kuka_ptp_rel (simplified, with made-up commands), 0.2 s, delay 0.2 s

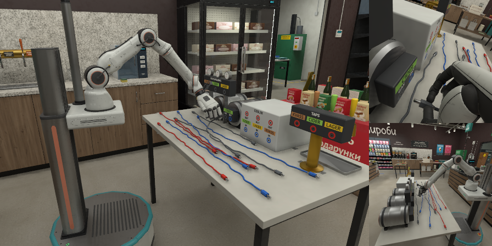R joints -9 50 88 132 -51 -21, 773 -24 860, 32 4 -94, 13 -99 0, 2, tips 26 47 156, 29 76 158, 9 64 88, -15 62 79, -32 60 72. Torso joints 591. Base. Camera 127 -1452 1362, 27 91 -32, 96 -29 -1

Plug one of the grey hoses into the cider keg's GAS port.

PTP_REL {A1 -0.03, A2 0.96, A3 -2.11, A4 1.41, A5 -0.77, A6 -0.76}
GRIP(0.0)
SET_thumb({thumb_x 1.3, thumb_y 1.7, thumb_z -0.9})
SET_index({index_x 0.2, index_y -1.9, index_z -0.8})
SET_ring({ring_x -0.3, ring_y -0.3, ring_z 2.4})
